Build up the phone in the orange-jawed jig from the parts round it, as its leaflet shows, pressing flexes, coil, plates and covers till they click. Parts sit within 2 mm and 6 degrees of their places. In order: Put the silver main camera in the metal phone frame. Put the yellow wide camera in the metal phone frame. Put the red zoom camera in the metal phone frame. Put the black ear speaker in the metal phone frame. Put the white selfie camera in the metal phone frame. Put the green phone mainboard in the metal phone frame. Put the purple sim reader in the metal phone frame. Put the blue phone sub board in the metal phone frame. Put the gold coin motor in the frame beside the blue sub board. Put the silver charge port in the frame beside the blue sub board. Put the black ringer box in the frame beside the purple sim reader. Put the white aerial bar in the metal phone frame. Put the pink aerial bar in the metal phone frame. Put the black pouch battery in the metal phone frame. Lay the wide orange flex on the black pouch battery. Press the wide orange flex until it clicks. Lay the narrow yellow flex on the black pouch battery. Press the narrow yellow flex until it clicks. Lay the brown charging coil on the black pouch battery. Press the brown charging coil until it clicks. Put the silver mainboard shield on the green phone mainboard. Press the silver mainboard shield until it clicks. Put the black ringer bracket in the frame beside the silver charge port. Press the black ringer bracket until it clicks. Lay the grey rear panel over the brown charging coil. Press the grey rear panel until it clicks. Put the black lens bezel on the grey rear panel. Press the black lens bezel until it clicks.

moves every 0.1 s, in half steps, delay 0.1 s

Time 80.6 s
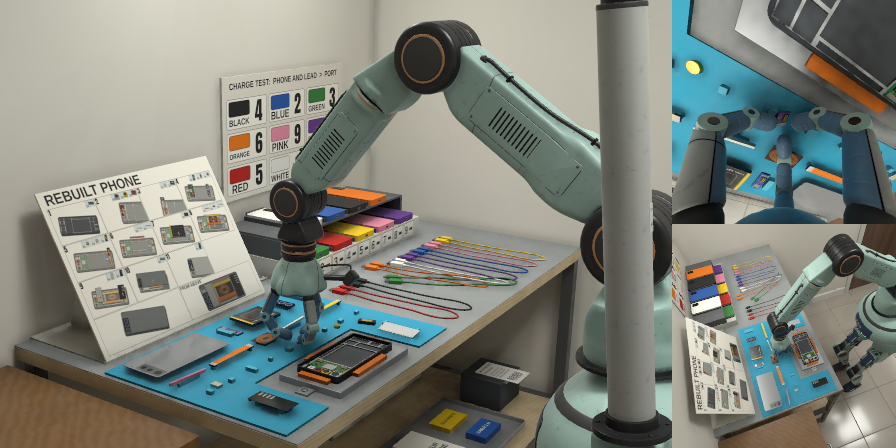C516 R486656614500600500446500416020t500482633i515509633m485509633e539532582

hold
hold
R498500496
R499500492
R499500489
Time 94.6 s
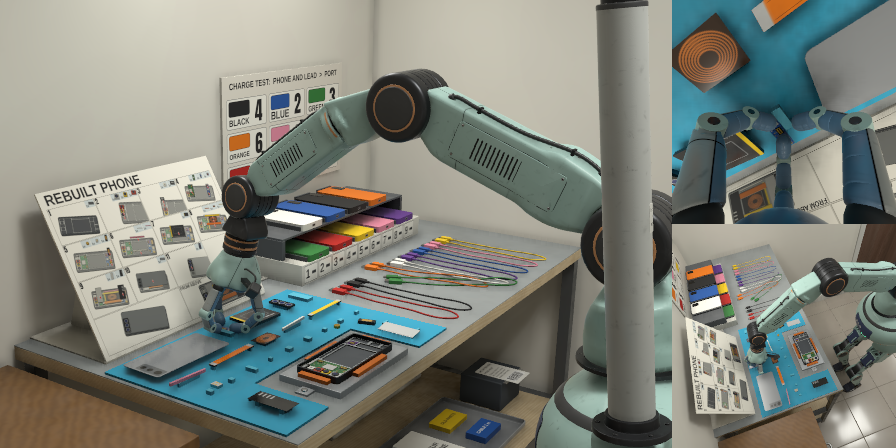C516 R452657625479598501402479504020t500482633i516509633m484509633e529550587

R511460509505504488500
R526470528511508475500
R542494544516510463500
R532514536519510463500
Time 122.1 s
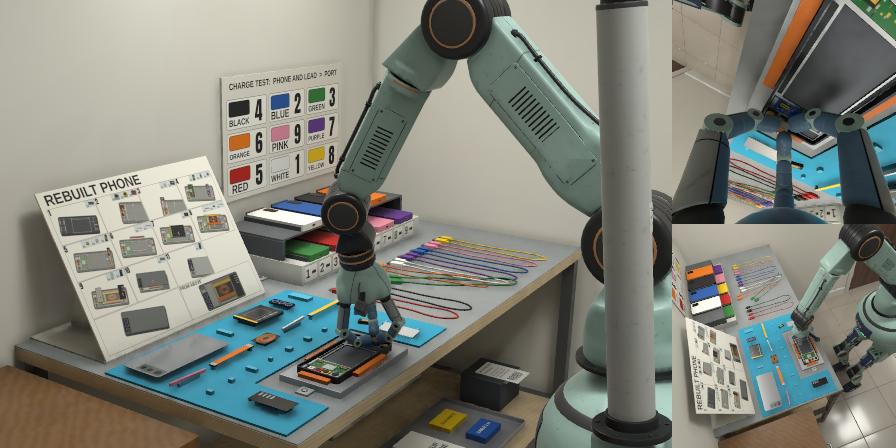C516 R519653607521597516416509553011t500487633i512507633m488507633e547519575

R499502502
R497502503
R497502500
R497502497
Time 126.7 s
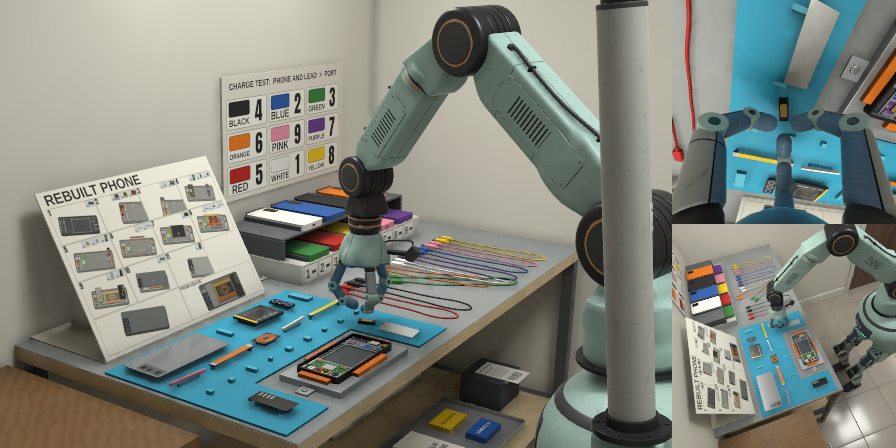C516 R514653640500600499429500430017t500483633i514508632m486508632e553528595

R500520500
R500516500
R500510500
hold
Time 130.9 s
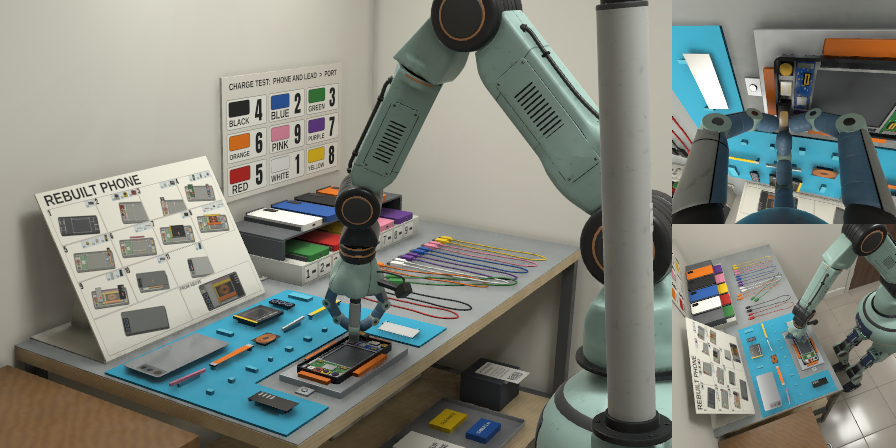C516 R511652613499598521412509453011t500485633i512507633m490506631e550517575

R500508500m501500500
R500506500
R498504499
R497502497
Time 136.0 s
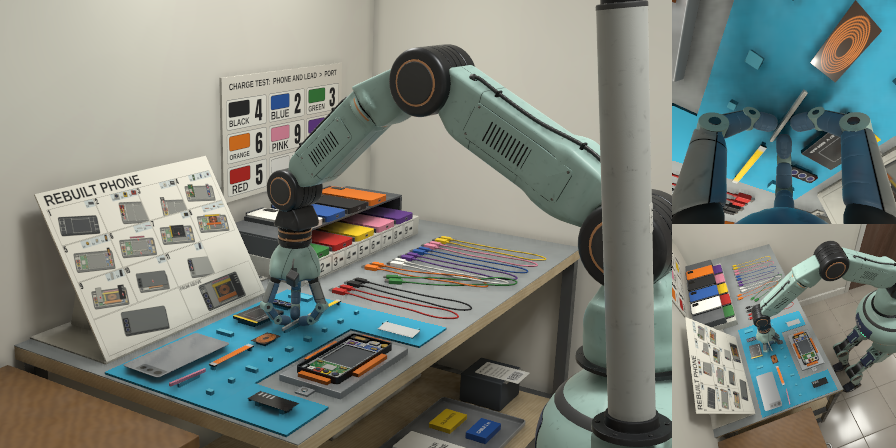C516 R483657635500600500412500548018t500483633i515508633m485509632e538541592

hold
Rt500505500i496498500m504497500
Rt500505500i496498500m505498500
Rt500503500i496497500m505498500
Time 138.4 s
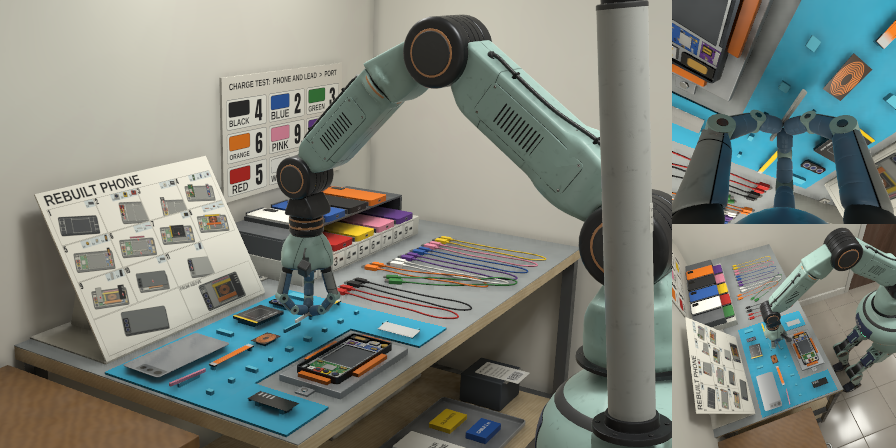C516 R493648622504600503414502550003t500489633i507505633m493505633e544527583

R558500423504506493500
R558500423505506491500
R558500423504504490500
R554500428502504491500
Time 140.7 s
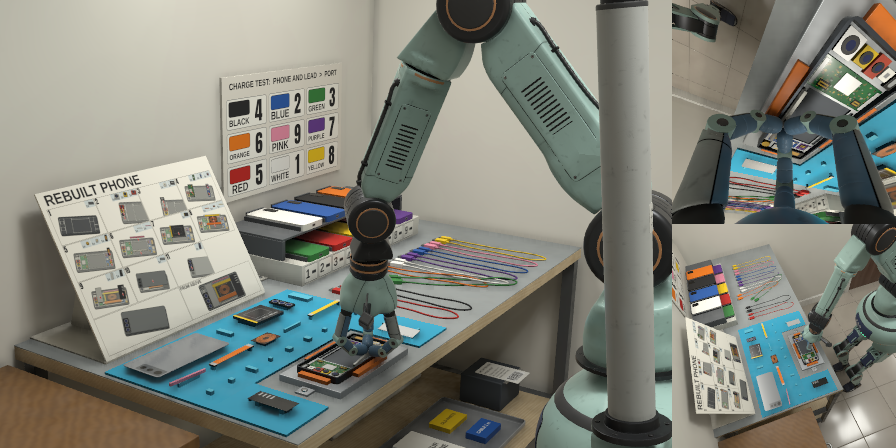C516 R516653593502598519415492552003t500489633i507505633m493505633e551513567

R498502499504494498500
R498502499503498500500
R498500496500504500500
hold
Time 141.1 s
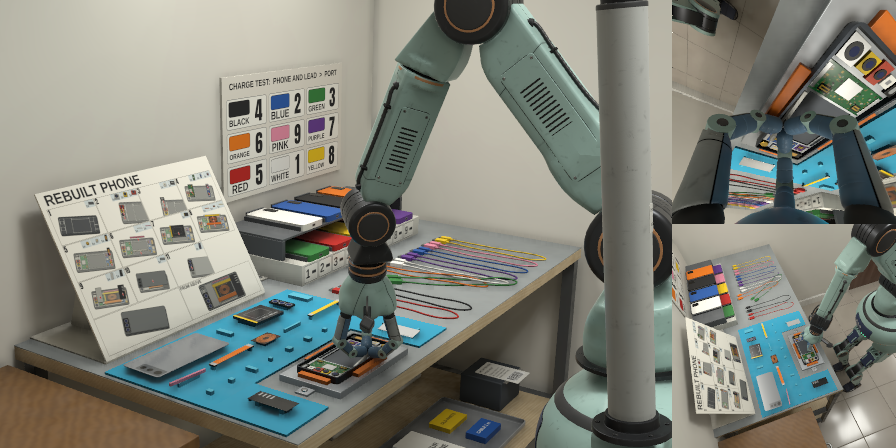C516 R516653593502598520415492551003t500489633i507505633m493505633e550513567

hold
hold
Rt500502498m502498498
Rt500500499i501500499m499500499
Rt500498500i504502500m496501500
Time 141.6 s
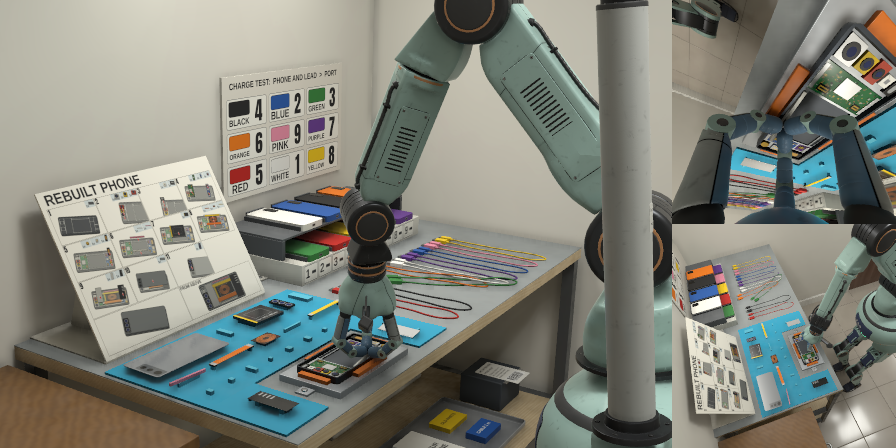C516 R516653593503598520415492552003t500489633i507505633m493505633e550513567

Rt500497500i505502500m495502500
Rt500497500m495502500
Rm497501500
hold
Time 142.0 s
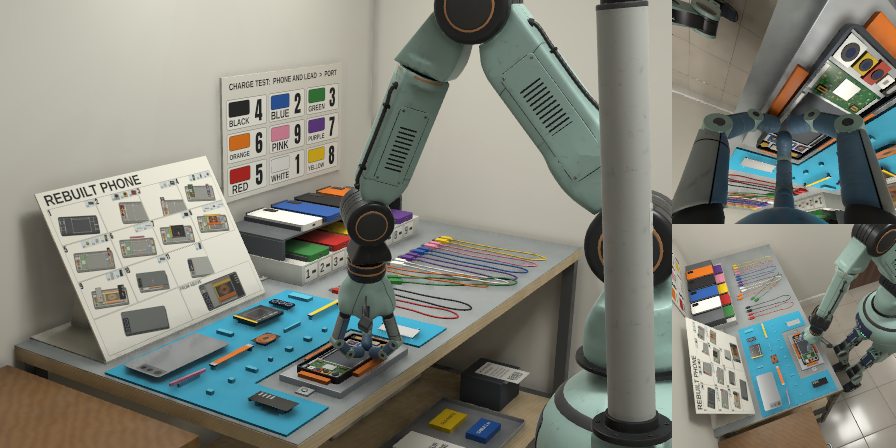C516 R516653593502598520415492552011t500486633i512507633m488507632e550513567

hold
Rt500498500i502501500m499501500
R500496500
Rm499501500
hold
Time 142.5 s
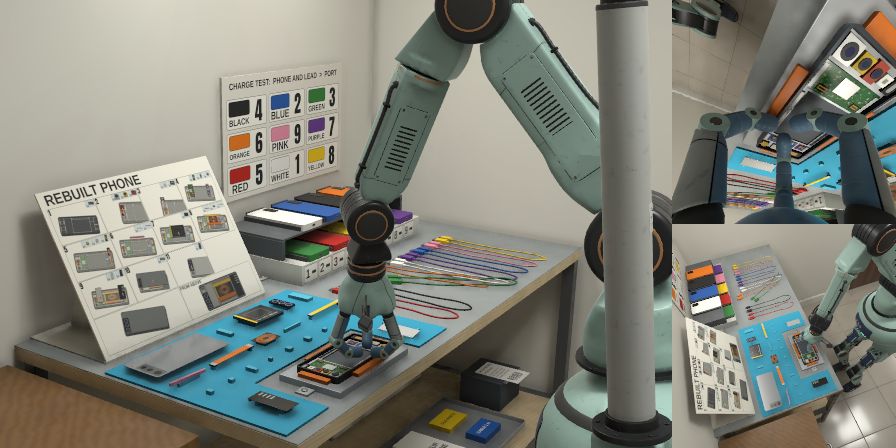C516 R516652593502598520415492552015t500484633i514508633m487508632e551513566

hold
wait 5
R494480498500504500500
R483464496499510502500t500499500i501501500m499501500
R452472488496518505500
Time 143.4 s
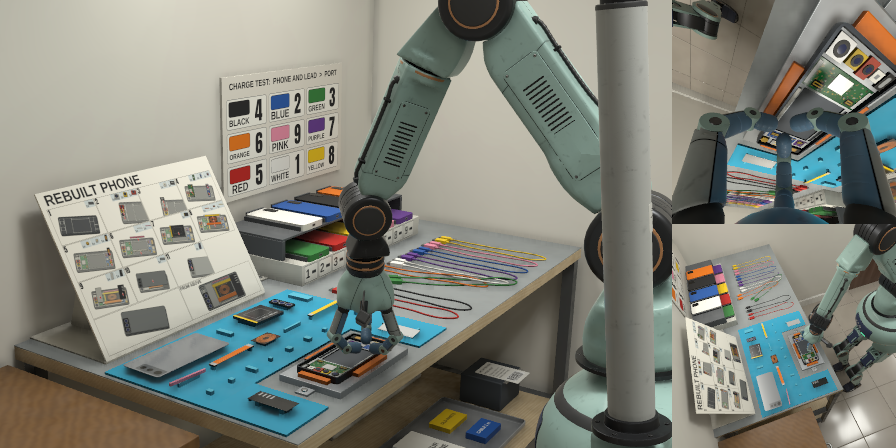C516 R514648592503598520417491555016t500484633i514508633m486508632e553511565

R425488480495528506500
R409498477495536506500
R405500476493542508500
R406500474492548509500
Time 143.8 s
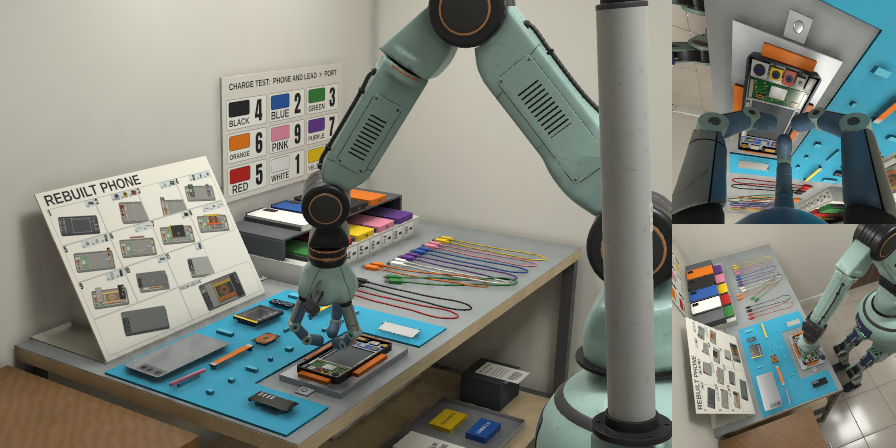C516 R495647587503599515435490575018t500483633i515509633m485509632e545516563

R407500476492550509500
R405502476492552509500
R405502476491552508500
R406500477492550506500
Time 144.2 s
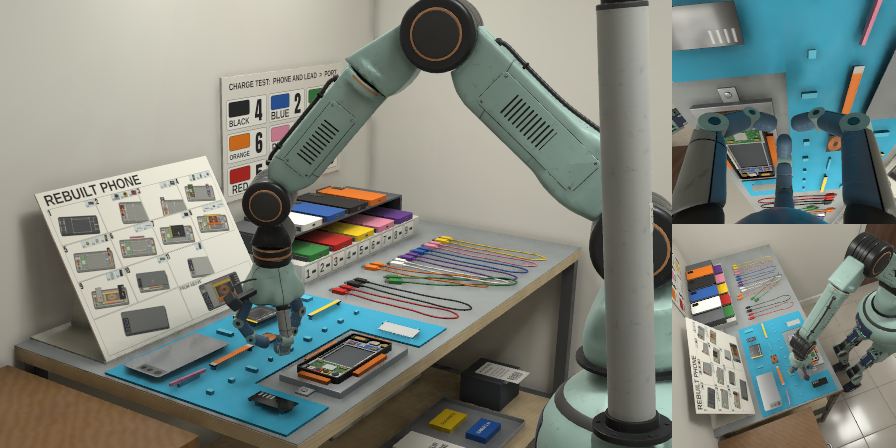C516 R474647581502600508469493595018t500483633i515509633m485509632e535525563

R406500477492550506500
R412500477493544505500
R418500479493538505500
R435502484495530503500
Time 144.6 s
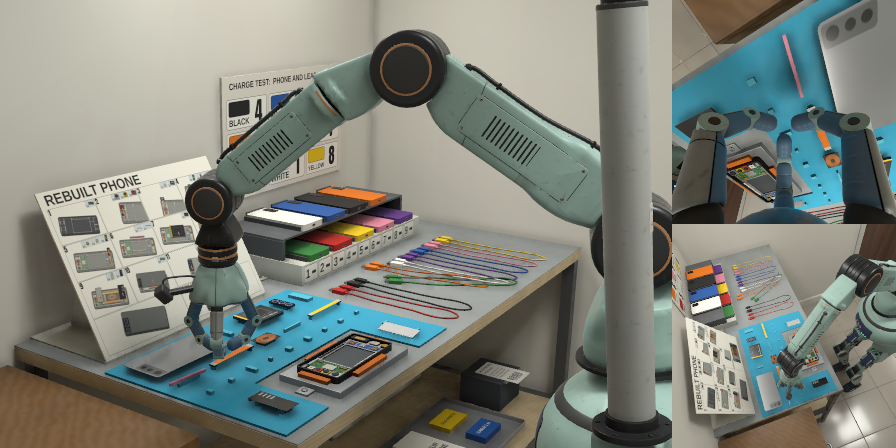C516 R455647576501600502504498600018t500483633i515509633m485509632e526537561

R452500488496524502500
R477500493497514503500
R494500498
hold
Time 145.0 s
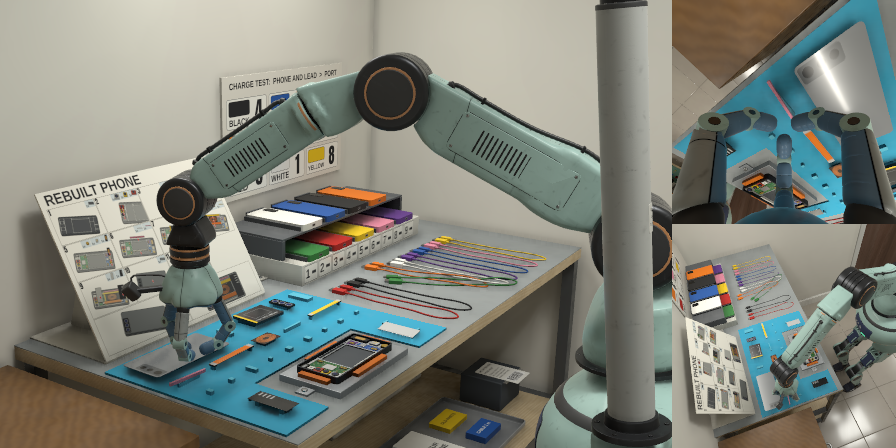C516 R448647574500600500515500599018t500483633i515509633m485509632e523541561

R500500503500498500500
hold
R500500500
hold
hold
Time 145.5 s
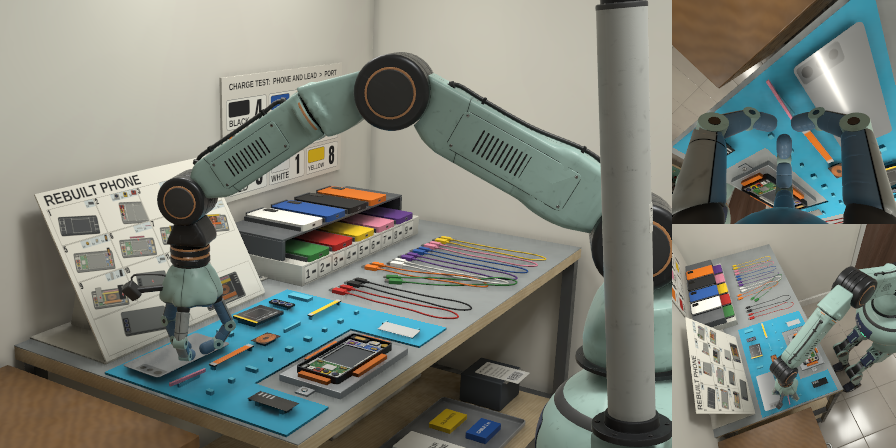C516 R448647574500600500515500599018t500483633i515509633m485509632e523541561

hold
R500514500
R499528502
R499530502
R500526500
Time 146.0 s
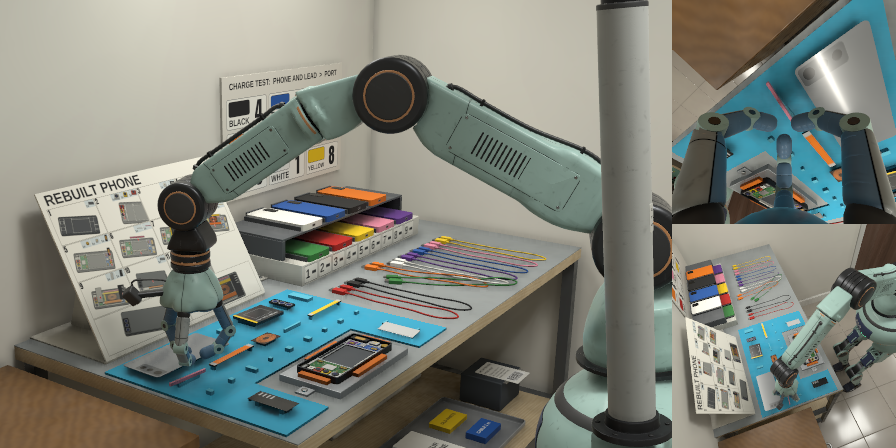C516 R448651574500600500515500599018t500483633i515509633m485509632e522544561

R500522500
R498520499
R498516499
R500510500
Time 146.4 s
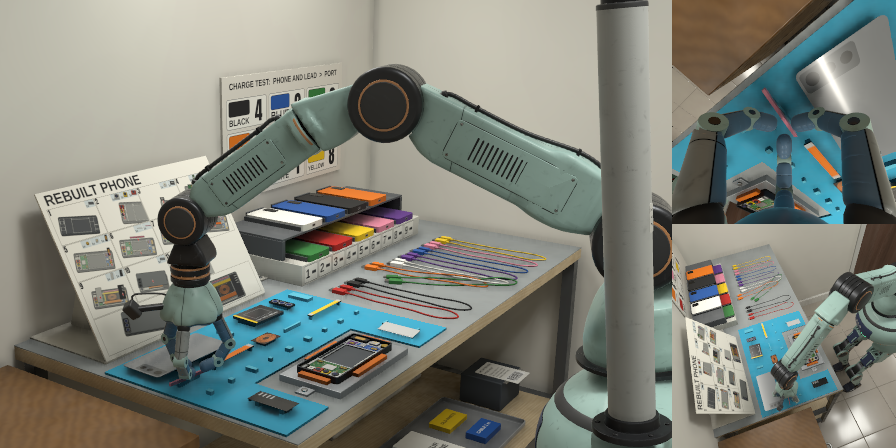C516 R448655574500600500515500599018t500483633i515509633m485509632e520547562

hold
R500502500
Rt500505500i496497500m504497500
R500500500
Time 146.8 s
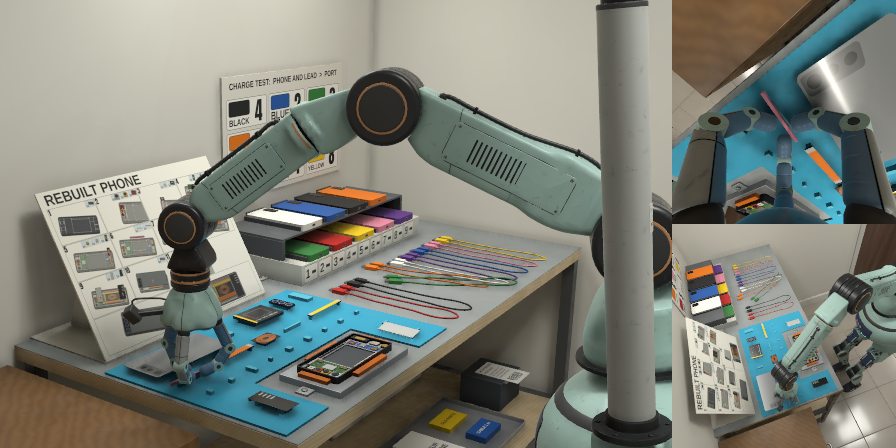C516 R448656574500600500515500599018t500483633i515509633m485509632e520547562

Rt500505500i496497500m504497500
Rt500505500i495497500m504498500
Rt500505500i495497500m504498500
Rt500505500i499500500m505498500
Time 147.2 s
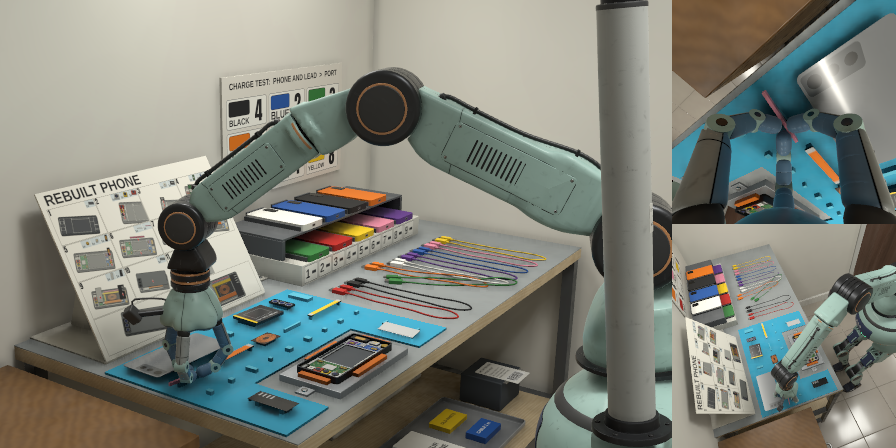C516 R448656574500600500515500599006t500490633i510505633m490505633e520547562

Rt500499499i500500499m505498500
Rt500501498i498499498m503499499
Rt500503498i495497497m502499497
hold
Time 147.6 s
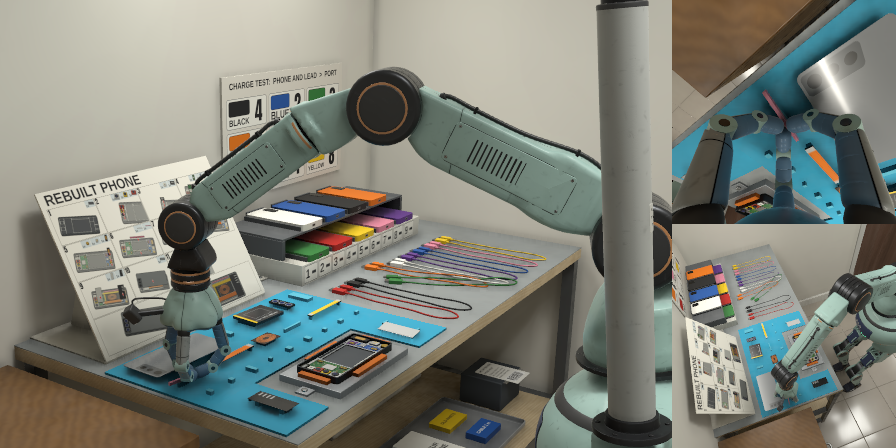C516 R448656574500600500515500599003t500491633i510506633m493503633e520547562

Rm502500498
hold
hold
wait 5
R500482500
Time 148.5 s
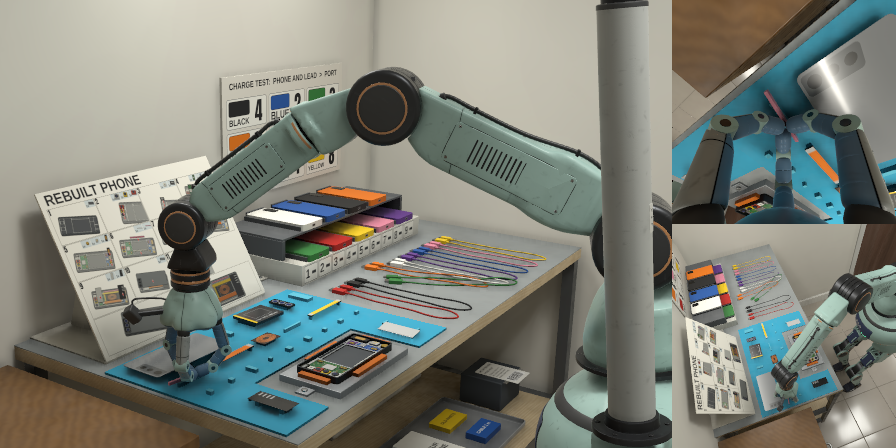C516 R448656574500600500515500599003t500492633i510506633m493503632e520547562

R507462504503498500500
R534460516503496500500
R565472529506494500500
R585484539507494498500
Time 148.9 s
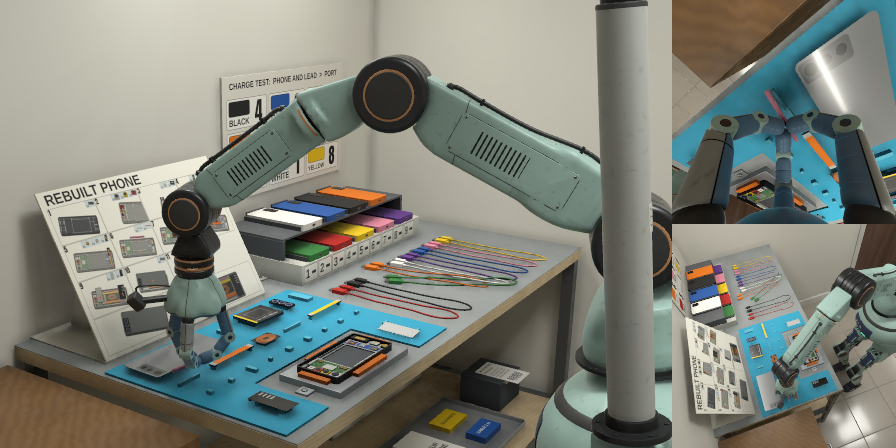C516 R453650577500600502513498599003t500492633i510506634m492504632e526537562

R594496544507492498500
R596500545510490498500
R597500547511490496500
R598500545511492496500
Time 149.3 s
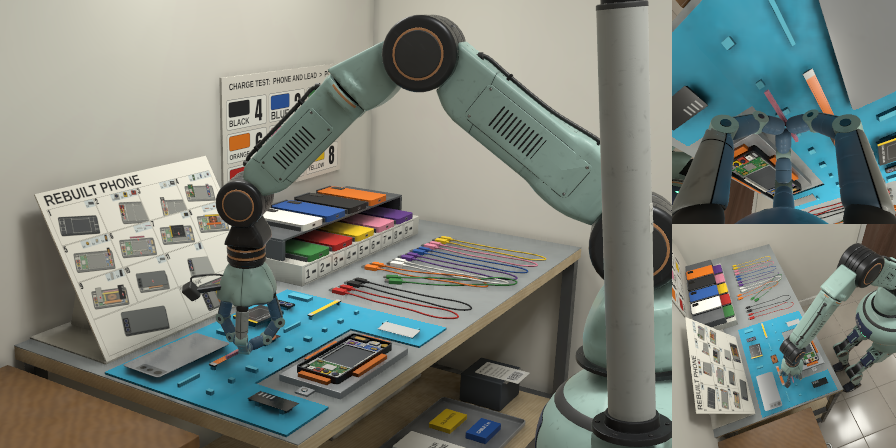C516 R474648587500600508506492599003t500492633i510506634m493504632e536525566

R597500544508492497500
R594500544508492497500
R587502540508492497500
R566506531507494498500
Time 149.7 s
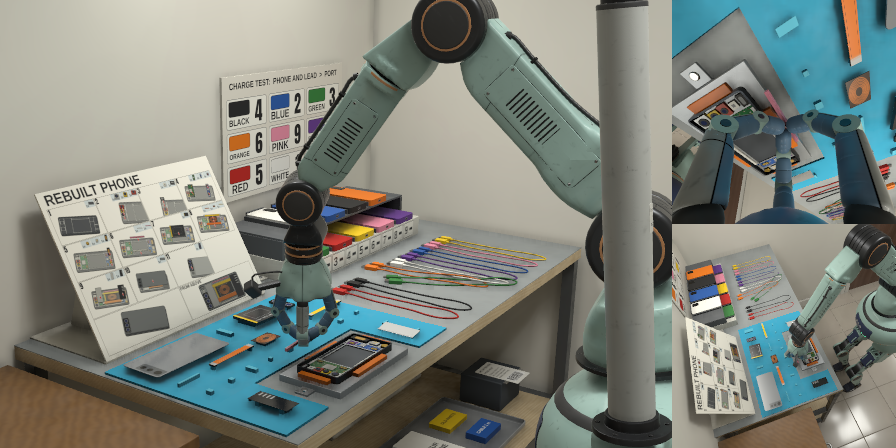C516 R495648597501599515499485599003t500492633i510506634m493504632e546517569

R543510521505496497500
R522508511
Ri496496497m502501499
hold
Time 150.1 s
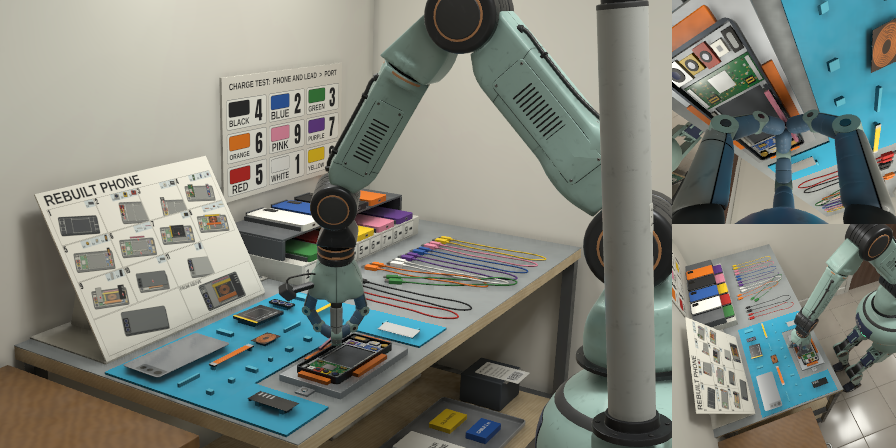C516 R503650601502598518496482598003t500492633i510506634m493504632e548516570

hold
hold
hold
hold
hold
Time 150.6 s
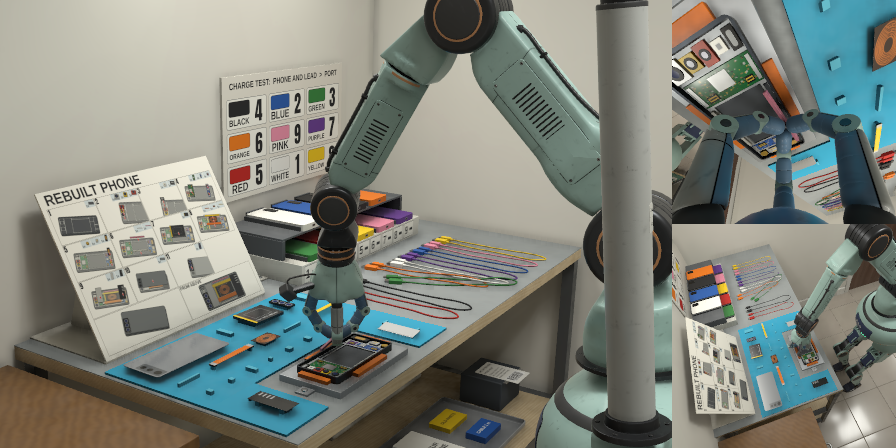C516 R503650601502598518496482598003t500492633i510506634m493504632e547516570

hold
R499506502494506489500
R497512500487510478500
R497514500490508481500
R498510499495504490500
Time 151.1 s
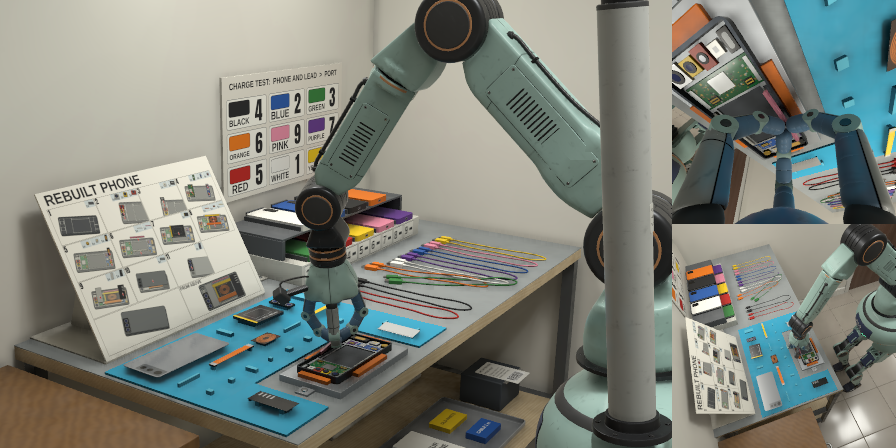C516 R503652601514598512500488599003t500492633i510506634m493504632e543521572

R500506497498504496500
R501502498503506497500
R500502500504508498500
R498502499504506498500t500503498i495497497m502500500
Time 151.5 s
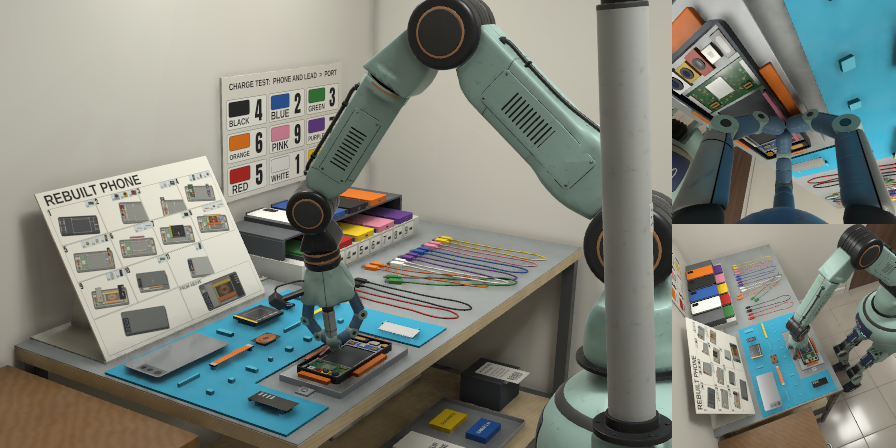C516 R504653601517598512504487599003t500492633i510506634m493504632e542522572

R497502497
R495500496500496500500t500502498m502499498
hold
hold
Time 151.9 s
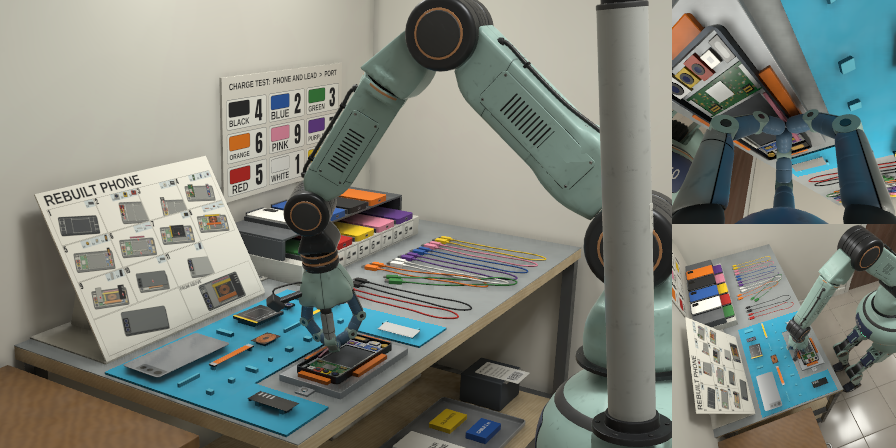C516 R503653600517598513503487599003t500492633i510506634m493504632e541523572

hold
Rt500501500i498498499m501500500
Rt500500501i500499500m500500501
Rt500498500i502501500m498501500
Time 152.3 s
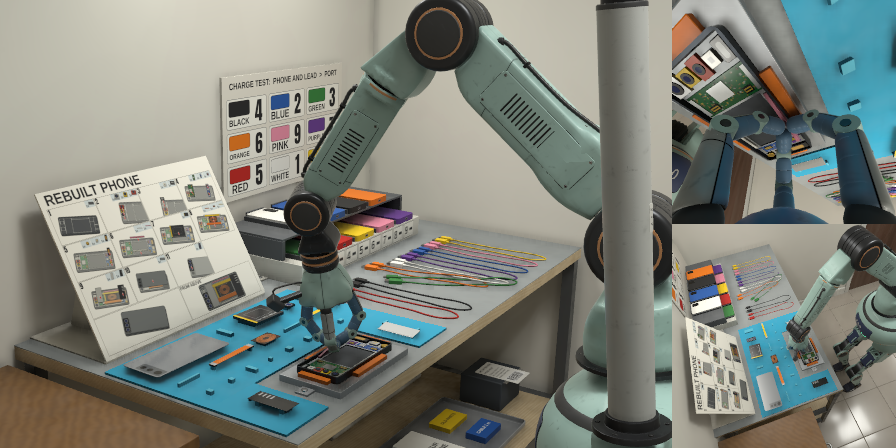C516 R503653600517598513503487599003t500492633i510506634m492504633e541523572

Rt500496500i504502500m496502500
Rt500494500
Rt500496500i502501500m497502500
hold
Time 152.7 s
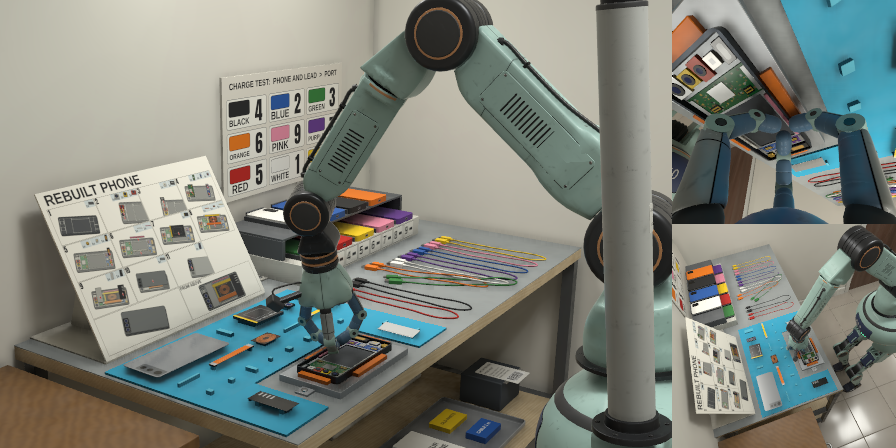C516 R503653600517598513503487599012t500486633i513508633m489506632e541523572

hold
R500498500t500498500i502501500m498501500
R500496500i502501499m498501500
Ri501500499m498501500
hold
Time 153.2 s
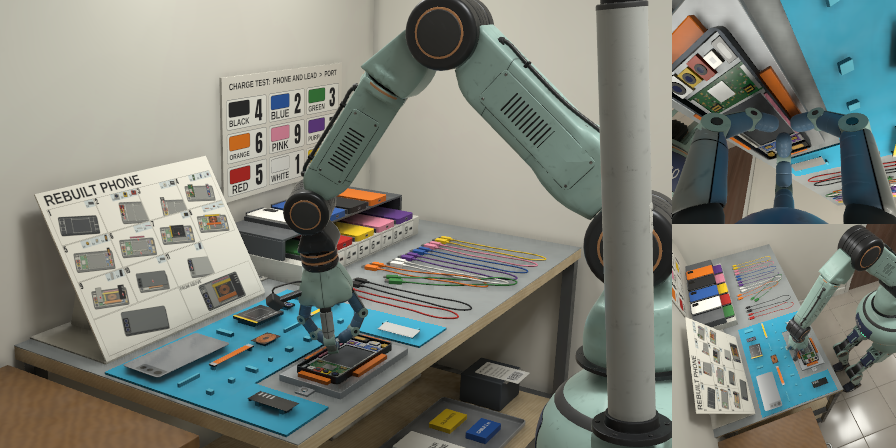C516 R503652600517598513503487599016t500484633i514508633m486508632e542522572

hold
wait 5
R500486500500498500500
R500472500500496500500t500494500i504503500m495503500
R500468500497494500500t500483501i515509502m485509502
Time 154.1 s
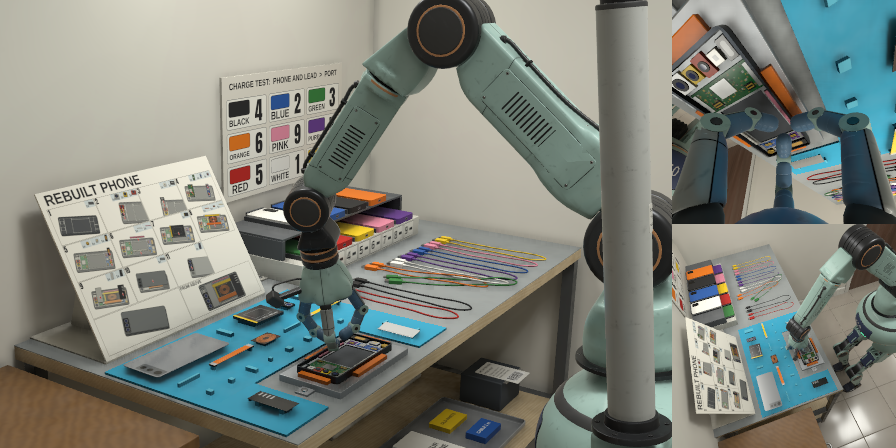C516 R503649600517598513501487599019t500483633i515509633m485508632e543520571

R497472503496492499500t500481507i522513513m478513513
R491476513496488499500t500470513i529517513m471517513
R483482523494486500500t500473511i523513509m477514509
R479490527494486500500t500482505m486508503
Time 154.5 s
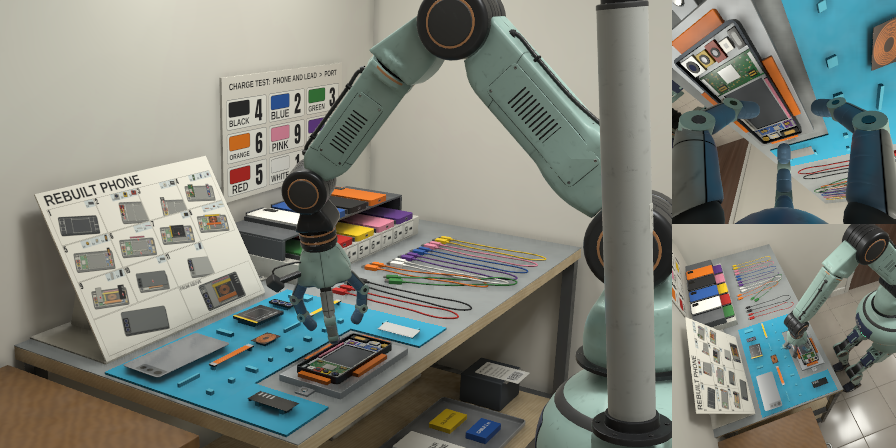C516 R501644603516598511493490599086t500450646i545526646m455526646e545519571

R475496532494484500500
R474498533493482499500
R474500533493482499500t500498500
R474500533494482500500
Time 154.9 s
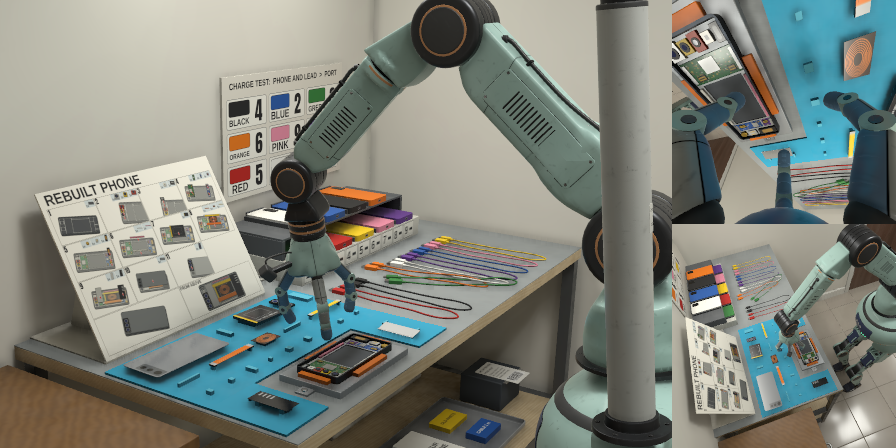C516 R495643610515599507480496598099t500443647i550529647m450529647e543523575

R474500533494480500500t500499500
R475500532493478502500
R475500532493478502500
R474500533493478502500
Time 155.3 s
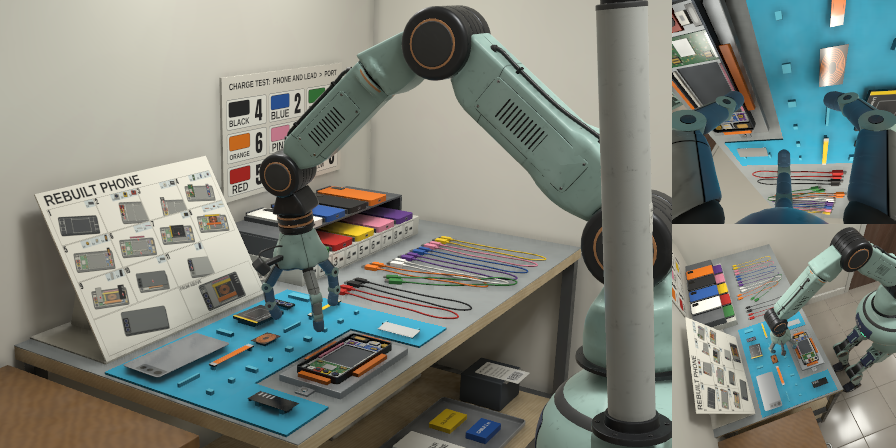C516 R489643617513599505464500593099t500442647i550529647m450529647e541528580

R474500533493478502500
R474502533493478502500
R474502533493476502500
R474500533493476502500
